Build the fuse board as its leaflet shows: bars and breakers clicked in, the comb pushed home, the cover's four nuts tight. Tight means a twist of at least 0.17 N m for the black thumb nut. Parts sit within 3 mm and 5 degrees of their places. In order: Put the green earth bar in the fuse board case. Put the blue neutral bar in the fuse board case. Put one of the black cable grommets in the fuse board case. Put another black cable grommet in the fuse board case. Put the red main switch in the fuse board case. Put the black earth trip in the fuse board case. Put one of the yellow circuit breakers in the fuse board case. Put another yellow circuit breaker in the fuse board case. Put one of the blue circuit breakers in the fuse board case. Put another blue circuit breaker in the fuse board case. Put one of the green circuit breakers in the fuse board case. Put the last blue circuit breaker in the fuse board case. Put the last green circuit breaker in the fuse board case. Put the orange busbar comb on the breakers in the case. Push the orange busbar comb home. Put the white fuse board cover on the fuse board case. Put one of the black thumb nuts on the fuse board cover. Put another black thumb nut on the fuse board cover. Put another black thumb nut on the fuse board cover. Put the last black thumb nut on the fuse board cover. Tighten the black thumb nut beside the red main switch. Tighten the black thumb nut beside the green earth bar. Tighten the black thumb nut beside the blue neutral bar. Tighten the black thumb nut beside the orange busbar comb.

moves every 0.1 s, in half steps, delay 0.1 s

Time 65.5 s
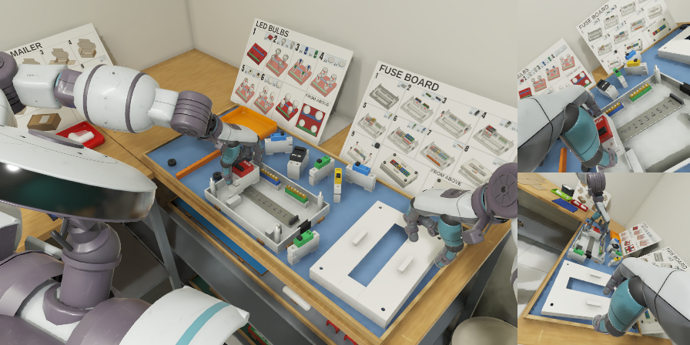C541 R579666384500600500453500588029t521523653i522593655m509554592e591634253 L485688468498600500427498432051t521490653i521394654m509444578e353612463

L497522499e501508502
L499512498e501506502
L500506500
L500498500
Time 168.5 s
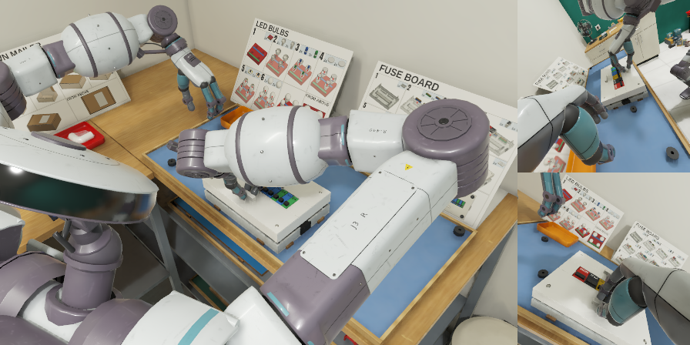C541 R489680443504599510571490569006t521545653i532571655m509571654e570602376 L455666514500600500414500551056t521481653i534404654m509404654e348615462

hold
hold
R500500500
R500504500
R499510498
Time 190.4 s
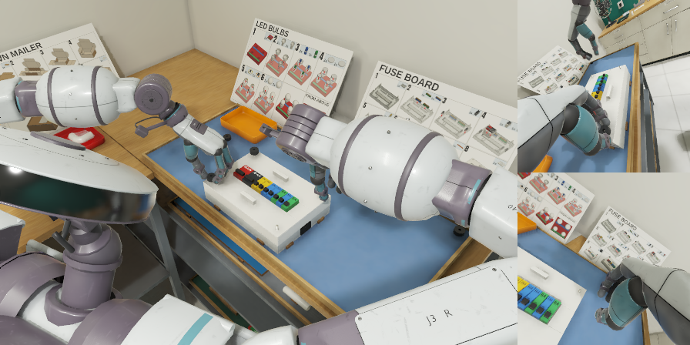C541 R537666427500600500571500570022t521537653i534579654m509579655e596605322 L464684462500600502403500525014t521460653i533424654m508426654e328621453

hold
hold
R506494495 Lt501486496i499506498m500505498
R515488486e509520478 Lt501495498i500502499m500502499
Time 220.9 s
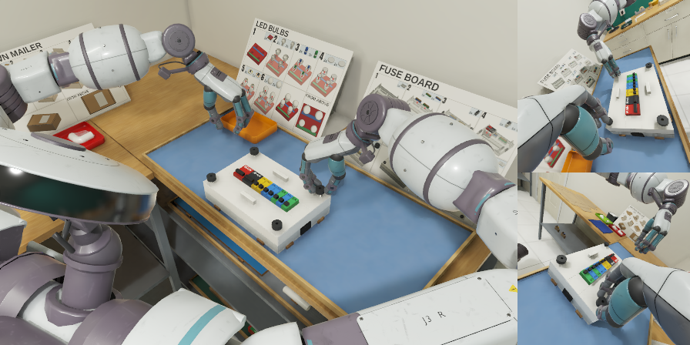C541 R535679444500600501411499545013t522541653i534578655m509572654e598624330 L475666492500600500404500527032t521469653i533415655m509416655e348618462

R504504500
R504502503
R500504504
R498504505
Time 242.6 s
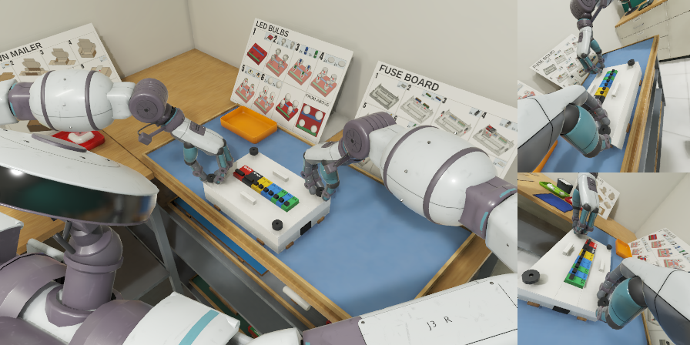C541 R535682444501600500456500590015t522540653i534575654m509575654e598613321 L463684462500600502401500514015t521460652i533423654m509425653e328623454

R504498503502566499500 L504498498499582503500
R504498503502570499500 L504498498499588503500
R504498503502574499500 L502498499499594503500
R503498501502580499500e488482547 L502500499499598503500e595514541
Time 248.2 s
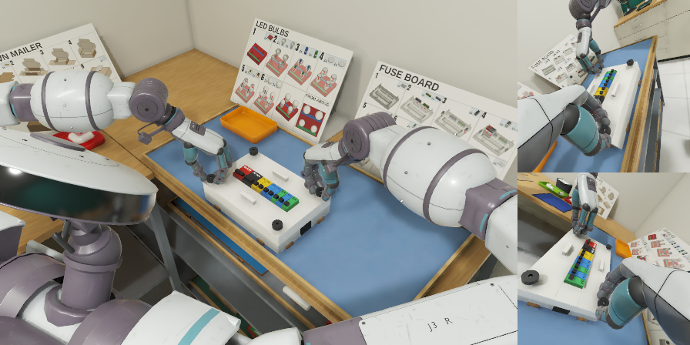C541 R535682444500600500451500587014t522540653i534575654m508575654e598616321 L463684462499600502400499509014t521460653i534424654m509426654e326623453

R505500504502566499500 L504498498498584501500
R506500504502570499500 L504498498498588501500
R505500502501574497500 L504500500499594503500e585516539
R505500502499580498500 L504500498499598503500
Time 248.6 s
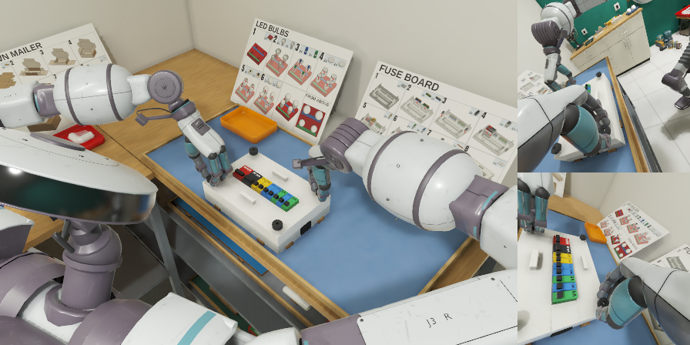C541 R535682444500600501506499600014t522540653i534575654m508575654e597611323 L463684462501600502428500570014t521459653i534424654m509426654e341630461

R505500502499588498500 L502500499498600505500e604502536
R503500501498594496500 L502500499500600504500e609494532
R503500501498600496500 L502500499500602504500e600480525
R502500499498604496500 L501500497500602504500
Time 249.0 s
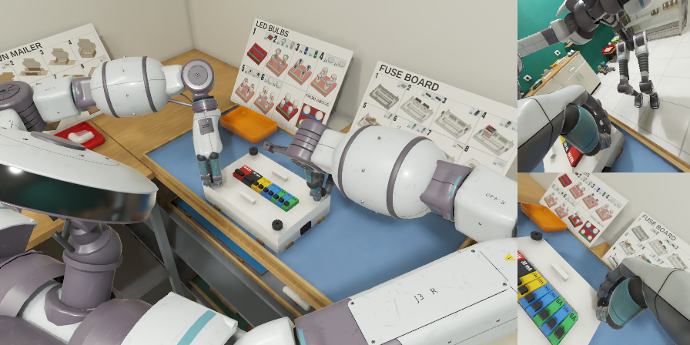C541 R534682444499600501558500582015t522540653i534575654m508575654e594608335 L464684462502600500484500599014t521459653i534423654m509426654e356630466

R503502501498604496500e448484614 L501502497503604505500e593478515
R503502501495586496500t500509498i499497499m500497499 L500502500503586505500t501491498i499504499m500503499e573452505
R502502499495546496500t501501500i500500501m500499500 L499502498503546505500t500499500i500501500m500501500e540450500
R504502498495496496500t501500500i500501500m500501500 L500500500502496504500t500501500i500499500m500499500e504458495
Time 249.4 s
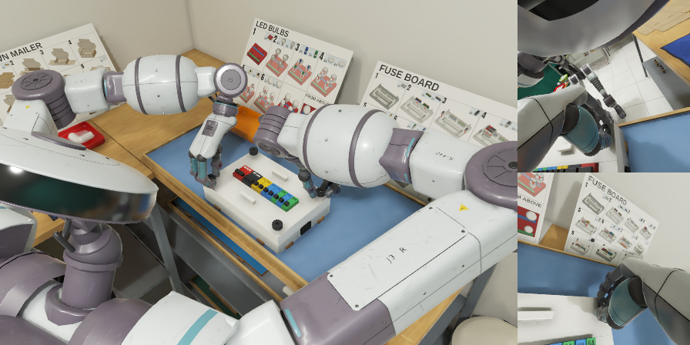C541 R534682445499600502598500520015t520539653i534575654m508575654e584605357 L464684462501600499556500583015t521460653i534423654m508426654e375622469

R502502499496444497500t501500500i500501500 L498500501501442502500e462474492
R501500497497410499500t500500499i500502500m500501500 L498498501500408500500t500500499i500499500m500499500
R503500496499398498500i500502500m500502500e547518395 L498496501500396500500t500501500i500499500m500499500
R505498497500398500500t499496500i500505500m500505500 L498496501499394498500t501504500i500495500m500495500
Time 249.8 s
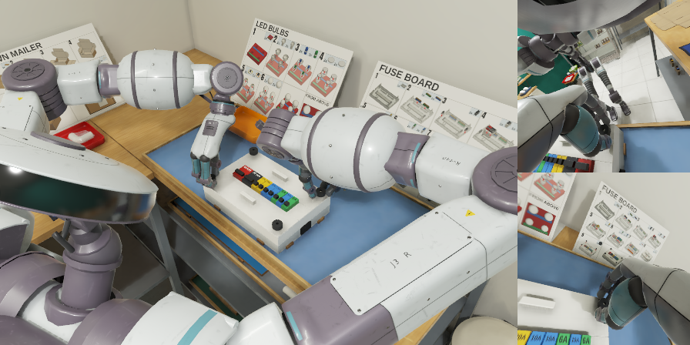C541 R534682445500600500585500552019t522537653i534576654m508576654e589606348 L464684462500600501524499597018t520462653i534421654m508424654e368619468

R505498497500400500500t499492500i500507500m500509500e538528395 L497498499499394498500t501508500i500492500m500490500
R504500500501406502500t499492500i500507500m501507500 L497498499500394496500i500494500
R504500500501414502500t500497500e522526428 L499498498500396496500i500498500e394496464
R504500500501420502500 L499498498500398496500
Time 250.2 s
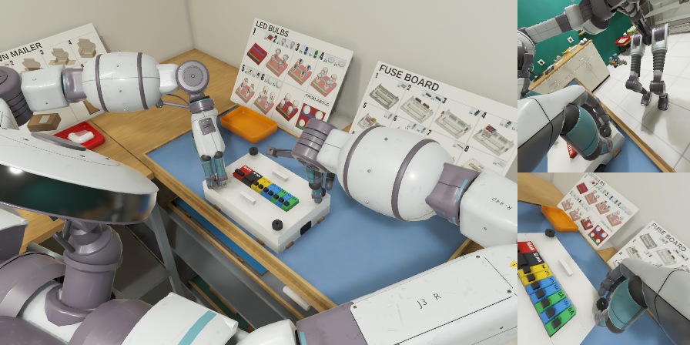C541 R535682445502600500529499596033t521530653i534583654m508584654e596610328 L464684462498600502449498586033t521468653i534414654m508415654e348620463

R504500500501428502500 L499498498500406496500e418480459
R502502499499434503500e506514481 L499498498500414496500
R502502499499436503500 L500498500500424496500
R501500502501436502500 L500498500500430496500
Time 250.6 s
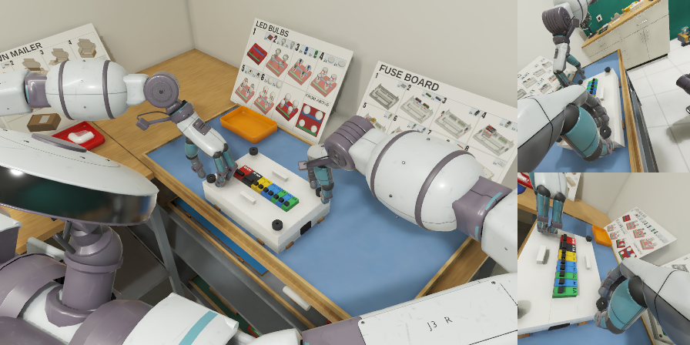C541 R535682445502600501476500597035t521530653i534585654m509585654e598614321 L464684462498600501406498534035t521470653i534414654m508414654e332616455

R500504500499434503500e507552514 L498502501501434497500
R500502500498432501500 L500500500501438497500e480496488
R503504501498428501500 L502498499501438497500e485520497
R501500502498422501500 L500500500502438499500
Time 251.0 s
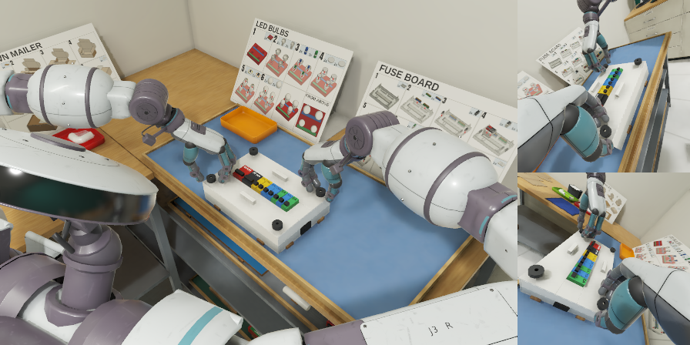C541 R535682445502600502429500570035t521530653i534585654m509585654e599623325 L464684462499600500402499480035t521470653i534415654m508414654e326614451

R498502501496412502500 L498500501502434499500e507524510
R501502502496402502500 L500498500502426499500
R499502503498398501500e471520600 L500500500502418499500
R499502503497396499500t500501500m500499500 L502498499504414500500i500501500
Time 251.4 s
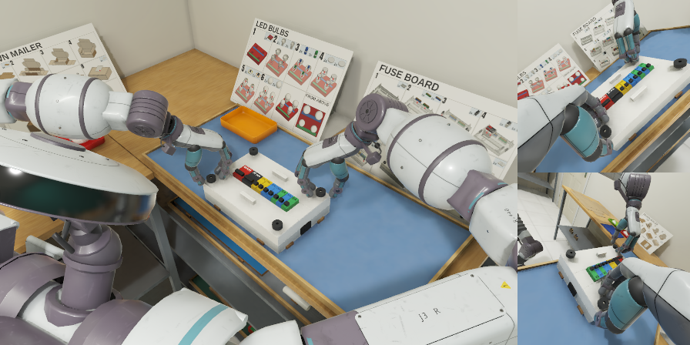C541 R535682445501600502402500522035t521530653i534585654m509585654e597628336 L463684462499600499420498440035t521470653i534415654m508414654e328616453

R498500501497396499500t500504500i500497500m500496500e457500605 L502498495503408501500t500496500i500504500m501504500
R498502501497394499500t500508500i500493500m500492500 L502500495503400501500t500493500i500508500m501507500
R498502501496394497500t500510500i500490500m500490500e452496594 L502502499503396501500t500490500i500510500m500510500e628470540
R498504501496400497500t500505500i500496500m500495500e452484585 L504502500504400503500t500492500i500505500m500504500
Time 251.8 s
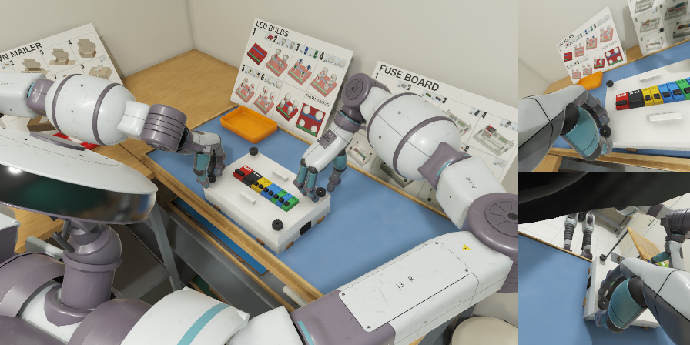C541 R535682445499600503420501441023t522536653i534580654m509579654e586630361 L463684461500600499484499401024t521465653i534421655m509419654e351611462

R500504500496434497500t500499500i500496500m500501500 L504500498504434503500t500502500i500504500m500504500
R500504500496472497500t500501499i499500500m500499499e486486521 L502500499502474504500t502499500i499501500m500501500
Rt500509497i499497499m500495498 Lt503492498i499504499m500503499
Rt501515496i499494498m499492497 Lt502486496i499506498m499505498
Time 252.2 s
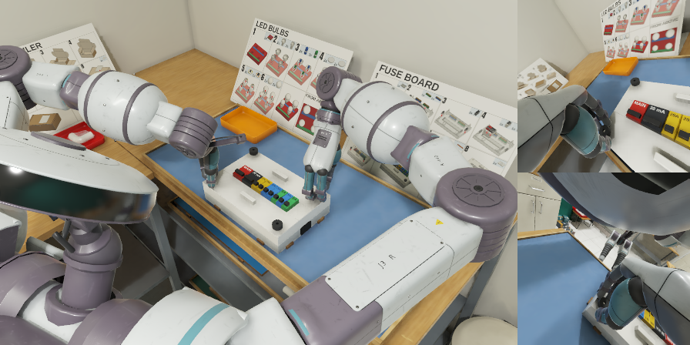C541 R535682445500600501448501415018t522538653i533576654m509577654e582627367 L463684461499600500523500403019t521463653i534424655m509424654e362609464

Rt501516495i499493498m499492497 Lt502485495i499508497m499506497
R500502500500504500500t501515496 L501500502500504500500t502489497i499506498m500504498
R500500500501538502500 L500498500500538500500t502488497i498508498m500505499e459502490
R500500500501576502500 L498498501500576500500t502486497m500505499
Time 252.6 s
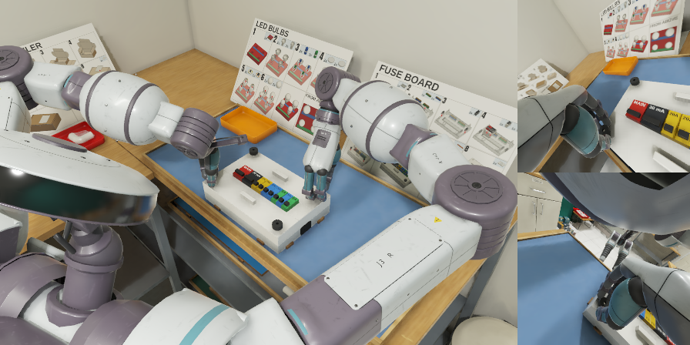C541 R535683445501600501444501417015t522540652i533575654m508576654e583627365 L464684461499600500518500402015t521461652i534425654m509425653e358609464

R500498500501598502500e542506424 L498498501500596500500t502484496i498509497m500506498e382522468
R500498500501604502500 L499498503499602498500e380522458
R500500500502604504500 L499498503499598498500
R500498500504604503500e540496398 L499498503498592496500
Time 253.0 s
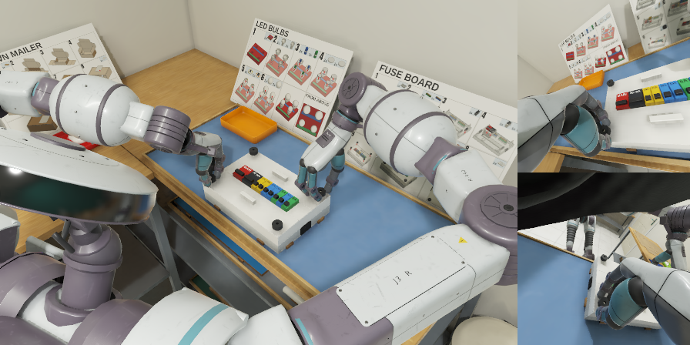C541 R535682445502600501406502465015t522540652i533575654m508576654e590627353 L463684462497600500459499409015t521461653i533425655m509426654e341612459

R500498500504602503500e534486399 L500498504498584496500
R501498502504600503500 L499498503498578496500
R501498502505592504500e520476416 L501498502498572496500e467512483
R501498502504584503500 L501500502496568497500
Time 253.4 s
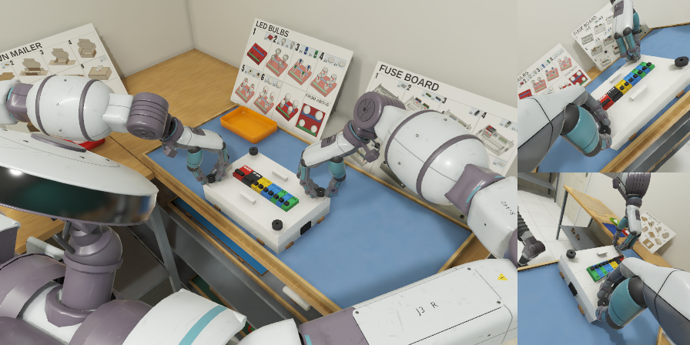C541 R535682445502600500411502546015t522540652i533575654m508575654e598623329 L463684462498600502410499457015t522460653i534425655m509426654e325618451

R503498501504576503500 L501500502497566499500
R504500503503570501500e501468463 L502500499497566499500
R504500503503566501500 L502498499497568499500e517532516
R504498503502564499500 L502498499498572501500
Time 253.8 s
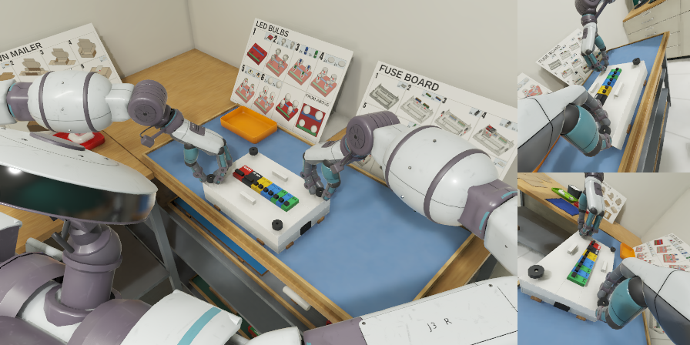C541 R535682445501600500444500583015t523540653i533576654m508575654e599618322 L463684462499600502400499498015t521460653i533425655m509426654e325620452

R504498503502564499500 L502498499498578501500
R504500503502566499500 L502498499498584501500
R504498503502572499500t499515495m500495498 L503500501498590501500e573520537
R504498500501576497500 L503500501499594503500
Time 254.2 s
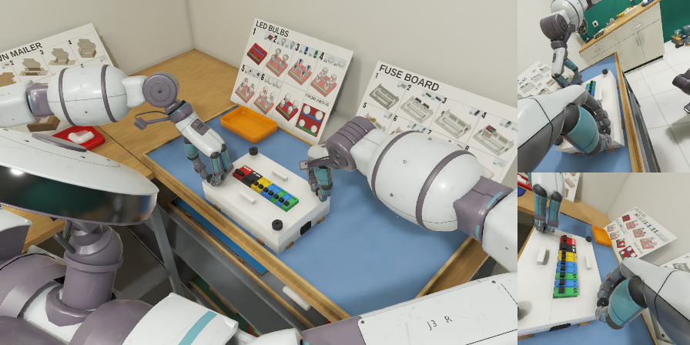C541 R535682445500600501494499600015t523539653i533575654m508574653e598612322 L463684462501600501420500559015t521460653i533425654m509426654e337628459

R503500501501582497500 L503500501500598504500e596506538
R503500501499588498500 L502500499500598504500t500485495
R503500501499594498500 L503500501502600504500e600492529
R502500499498600496500e460472606 L501500502502602504500e602478524
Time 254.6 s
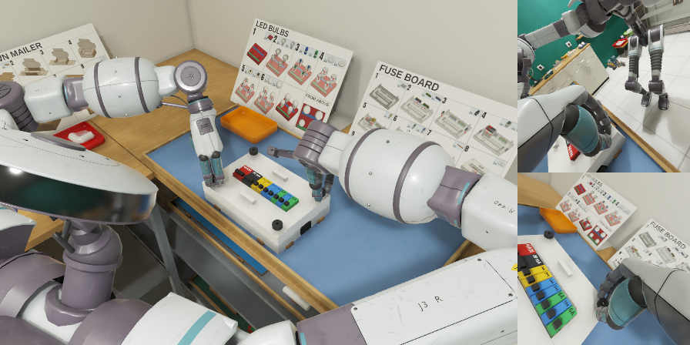C541 R534682445499600501553499585015t522539653i533575654m509574654e594609335 L464684462502600500479500598015t521461653i533425654m509426654e357630466

R502500499496604497500 L500500500503602505500e599478519
R501502502496604497500t500515496i499495498 L502502499503602505500t501486496m500505498e594468512
R500502500495578496500t500507498i500498499m500498499 L502502499503578505500t501493498i500504499m500502499e565456505
R502502499495538496500t501500500i500501500m500500501 L500500500502538504500t501500500i500499500m500499500e533456499
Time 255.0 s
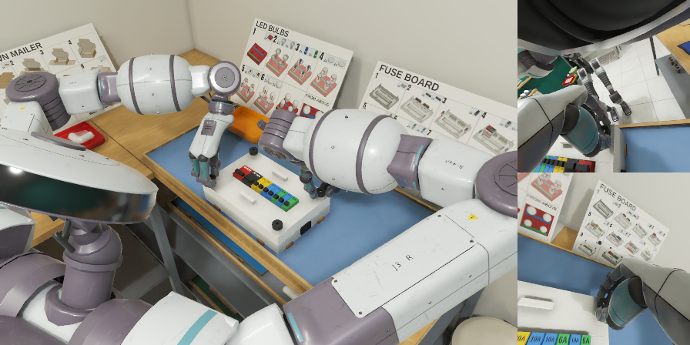C541 R534682445499600503596500527015t520539652i533574653m509575654e585605355 L464684462502600499550500587015t521461653i534425654m509426654e374623469

R502500499496486497500m500500499 L500500500504484503500t500501500e495458494
R501500497496436497500t502500500i500501501m500501500 L499498503504434503500i499499500m500499500e460474491
R501500497497406499500t501500500i500502501 L499496503503404501500t499500500i500499500m500499500
R503498496499396498500t499499500i500502500m500502500e548524392 L498496501500396500500t500501500i500499500m500498500
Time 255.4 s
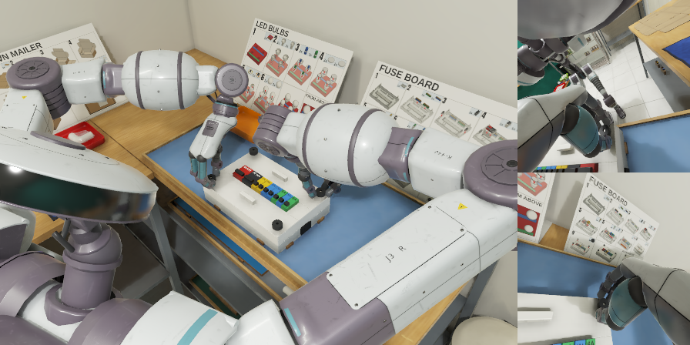C541 R534682445500600501588499547019t522537653i533576654m509576654e589606347 L464684462500600500530500595019t520463653i534423655m509424654e367619467

R504498498500398500500t499495500i500505500m500506500e544526390 L498498501499394498500t500505500i500494500m500494500
R504498498500402500500t499493500i500507500m500509500e537528398 L498498501501394497500t501509500i500492500m500492500
R504498498501408502500i500506501 L498498501501394497500t501506500m500493500
R504500500501414502500t500498500i500504500e518522435 L497500499500394496500t501502500
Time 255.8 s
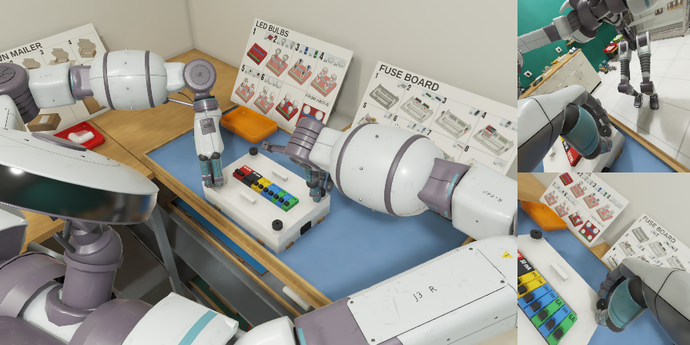C541 R535682445502600500534499594032t521531653i533582654m509584654e596611327 L464684462498600501454498589032t521469653i534416655m509417654e347619462

R504502500501422502500m500501501 L497500499500400496500m500498501
R502500499502430504500 L497498499500408496500e418482459
R502502499500434504500 L498498501500418496500
R502502499499436503500 L500500500503426496500e452470468
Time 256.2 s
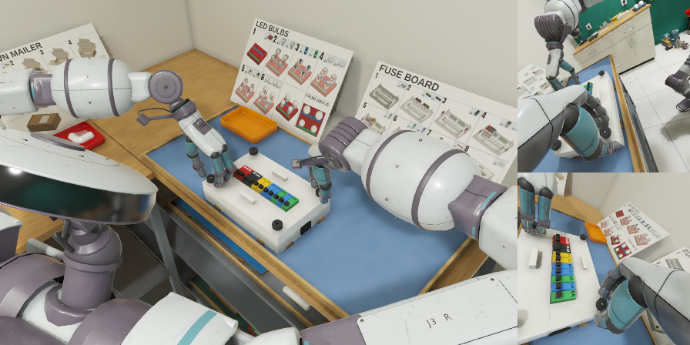C541 R535682445502600501479499598035t521530653i533585654m509586655e598615320 L464684462498600500407498538035t521470653i534414655m509414655e331615454

R500504500498436501500 L498502501503432496500
R500502500498434501500e506546520 L498500501501434497500
R501500502499430503500 L500498500501438497500e482508491
R500502500499426503500 L500500500502438499500e487538502
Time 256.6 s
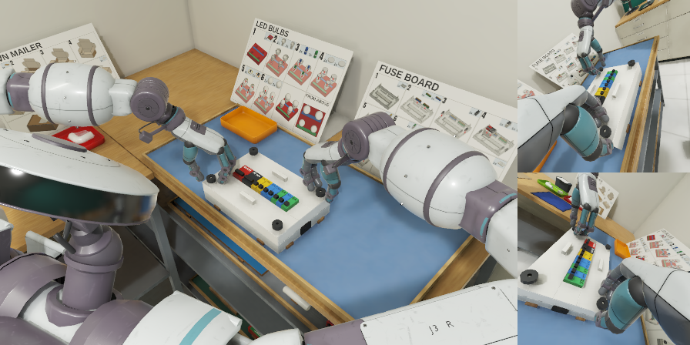C541 R535682445502600502436500577035t521530653i533585654m509586655e599622323 L463684462499600500401499488035t521470653i534414655m509414655e326611451

R499500503498422501500 L499502503502436499500e495542507
R499502503497412499500 L498500501504432498500e511536512
R499502503497402499500 L500500500504426498500
R498502501496396502500 L502500499503418501500
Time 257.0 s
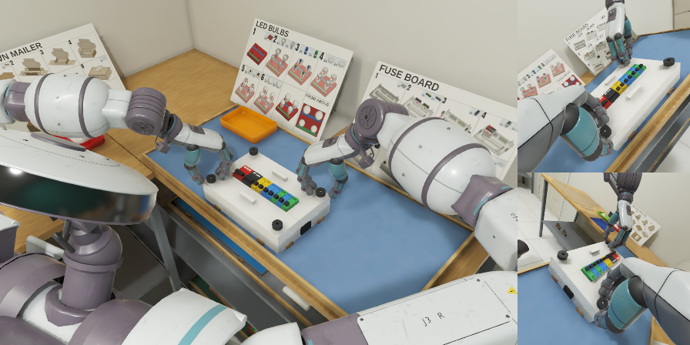C541 R535682445501600503404500527035t521530653i533585654m509586655e596628337 L463684462499600500417499444035t521470653i534414655m509414655e328618453

R500502500496396500500t500502500i500499500m500497499e463514607 L502500499503412501500t500499501i500503500m500503500e572476535
R498500501496396500500t500505500i500496500m500494499 L502498499503406501500t500495501i500506500m500506500
R498500501496394497500t500508500i500492500m500491500e453498601 L501498497503402501500t500492500i500509500m500509500e613468541
R496502502496394497500t500510500i500490500m500496500e451492593 L502500499504398503500i500506500m500506500
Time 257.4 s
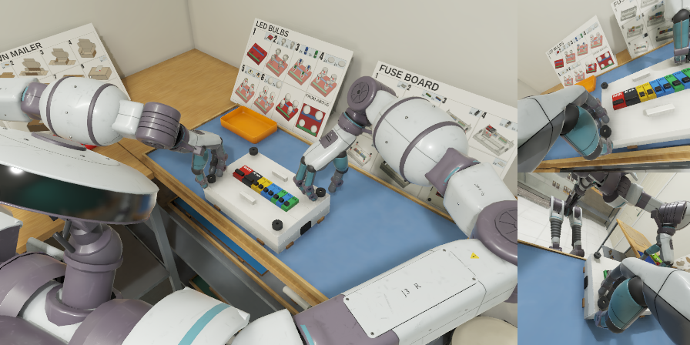C541 R535682445499600503411501454028t521533653i533582654m509581654e588630357 L463684462500600498469498405028t521467654i534419655m509419655e345614460

R498504501496404497500t500503500i500496500m500496500e454478577 L503500501504404503500t500494500i500506500m500506500
R500504500496442497500t500503500i500501500m500501500 L504500498504442503500t500500499i500501500m500501500
Rt500503499i500498500m500499500 Lt501494498i499503499m500503498
R499502498497496499500t501509497i500494498m500496498 L500500500502496504500t502487496i499506498m500505497
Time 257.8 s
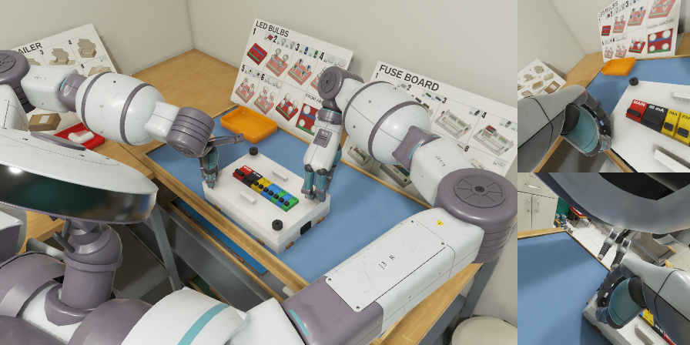C541 R535682445499600502448501415019t521539653i533578654m509578654e582627367 L463684461500600499522499403018t520463653i534424655m509424655e361611465

Rt501515495i499491498m500492497 Lt503483495i498509497m499507497
Rt501516495
R500502500500508500500m500493497 L501498502500510500500t502487496
R497502499500546500500i499493498e518498470 L500498500500546500500t502489497i499507498m500503499
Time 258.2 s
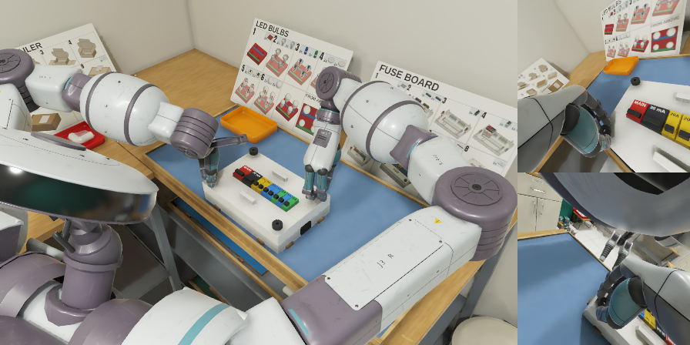C541 R535682445500600501448501415015t522541652i534575654m509577654e582627367 L463684461499600500523500403014t521460652i534424655m508427653e361611465

R497500499500582500500 L498498501500582500500e401512474
R497500499501600502500 L498498501500598500500
R498500501503604501500e546504406 L499498503499600498500t502487497i499508498e384526458
R498500501504604503500 L499498503499596498500t502486496i498509497m500505498
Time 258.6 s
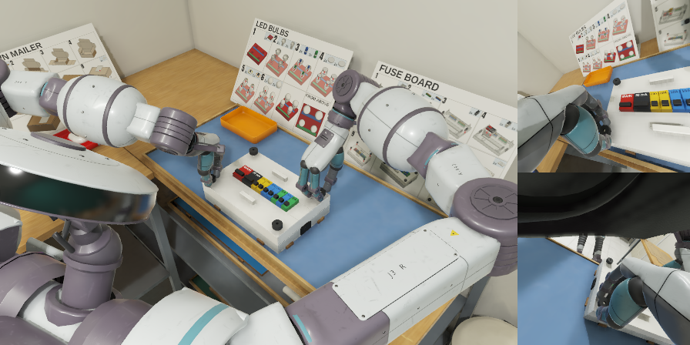C541 R535682445501600500409501459015t521540653i534574654m509576653e590627353 L463684462497600501465500406015t521461653i534424655m508426654e340615459

R498500501504604503500e539490397 L499498503498592496500t502484495i498509497
R498500501504602503500 L502500504496584497500
R498500501504598503500e524480407 L501500502496576497500e459512476
R501500502504590503500 L501500502496572497500
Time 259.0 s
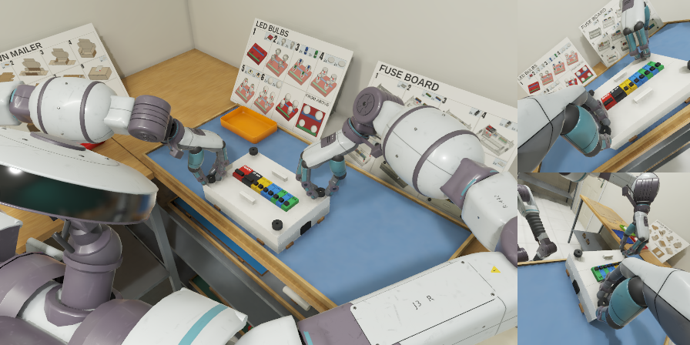C541 R535682445502600500403502525015t521540653i534574654m509576653e596625337 L463684462497600501419499441014t521460653i533424655m508427654e328619453

R501500502504582503500 L500500500496568497500
R502500504503574501500e506466450 L500500500497566499500e493510499
R502500504503568501500 L502500499499566498500
R502500504503564501500 L502500499498568501500
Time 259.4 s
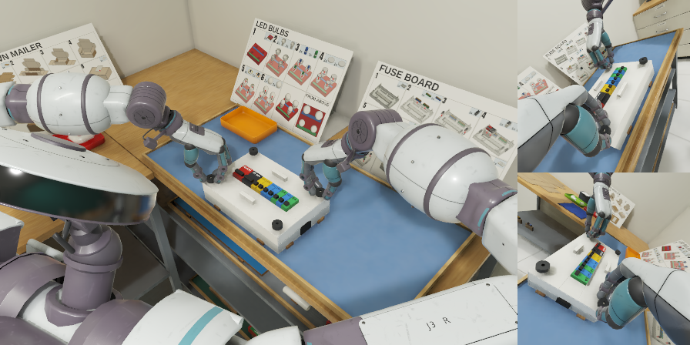C541 R535682445501600500440501580015t522540653i534574654m509575653e599617322 L463684462499600501400499495014t521460652i533424655m508427654e325622452

R504500503502564499500 L502498499498570501500
R504500503502564499500 L502500499498576501500e545516526
R504500503501566497500 L502500499499584503500
R504500503501570497500 L502500499499590503500e576514538
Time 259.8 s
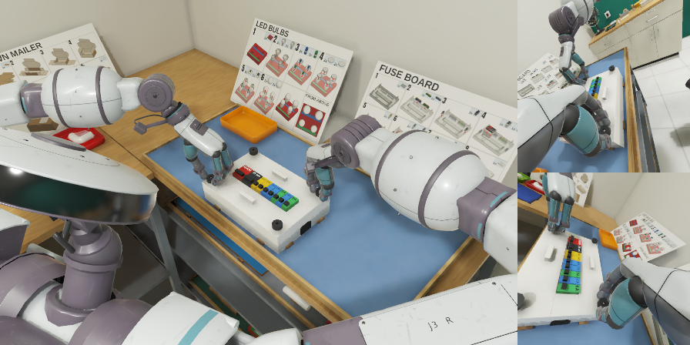C541 R534682445500600501483499599015t522540653i534574654m509575653e598613321 L463684462500600501412500547014t521460652i533425655m508427654e334626457

R504500503501576497500 L502500499499596503500
R503500501501584497500 L502500499499598503500e596508538
R503500501499590498500 L500500500500598504500
R503500501499594498500e469472592 L500500500500600504500e603496530
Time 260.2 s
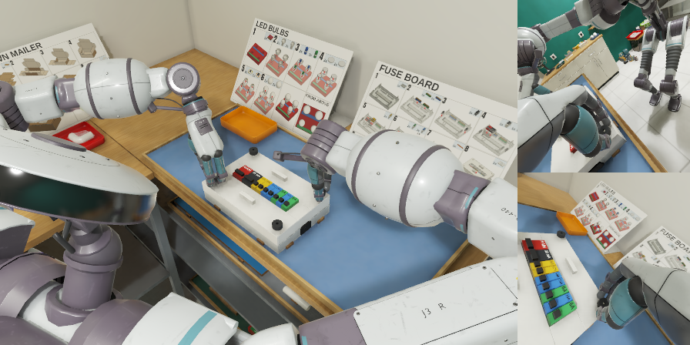C541 R534682445500600501532499595015t521540653i534574654m509575653e596611328 L464684462502600501455500589014t521460652i533425655m508427654e347628463

R502500499498600496500 L500500500500602504500
R502502499497604495500t502517495m500495499e451474615 L499500498503602505500e599490519
R500502500495604496500t502515496i499495498 L500502500505602504500t502486496m500504498e591466512
R502502499495576496500t501507498i499498499m500498499 L500502500503574505500t501493499i500504499m500502500e563452504
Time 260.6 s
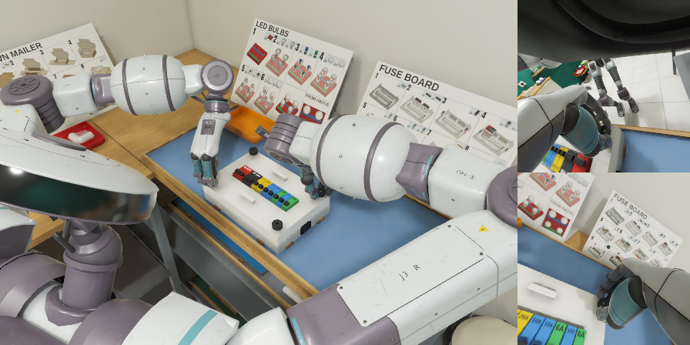C541 R534682445499600502591500541015t521540653i534574654m509576654e586606353 L464684462502600499536501593014t521460652i533425654m508427653e372626469

Rt500499500i500501500m500500499 L500502500503532505500t500501500i500499500m500499500e533456499
R502502499496478497500 L498500501504478503500e493464495
R501500497497432499500i500501500m500501500 L498498501503430501500m500499500e452476491
R501500497499406498500t499500500i500501500m500501500 L498498501503402501500t500501500i500499500m500499500
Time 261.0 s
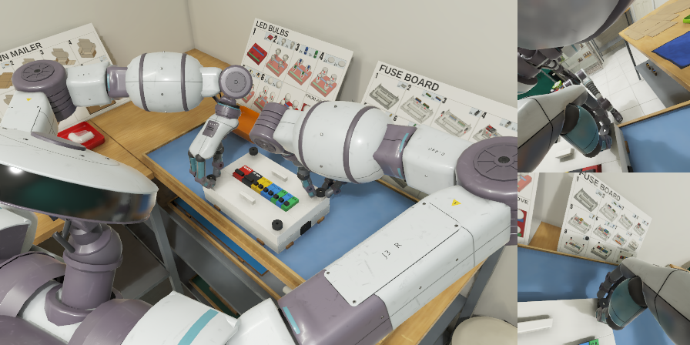C541 R534682445500600501594500533018t522538653i534576654m509576653e587606351 L464684462500600500545500590017t520462653i534423655m508426654e371618468

R501500497499396498500t499498500i500502500m500502500e548520392 L498496501502396499500t501501500i500498500m500498500
R504500498500398500500t499495500i500507500m500506500 L496498502499394498500t501505500i500493500m500493500
R506498499501402502500t499491500i500508501m500509501e536528396 L496498502499394498500t501508500i500492500m500490501
R506498499501408502500t499493500i500506500m500506501 L498498501501394497500t501506500m501492501
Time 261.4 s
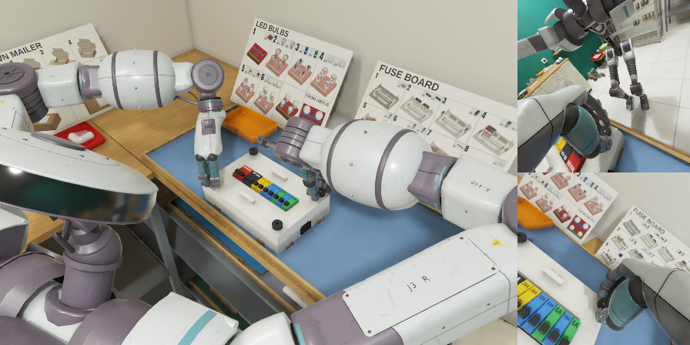C541 R534682445501600500548499588026t521534653i534581654m509581653e595610331 L464684462499600501470499596026t521466653i534418655m508421654e351620464

R504498500501414502500t500497500i500503500 L497498499501394497500t500502500
R502502499501424502500t501501500e512520453 L497500499500400496500e405482459
R503502501501432502500 L498500501502408495500
R503500501501434502500t500501500 L498498501502418495500
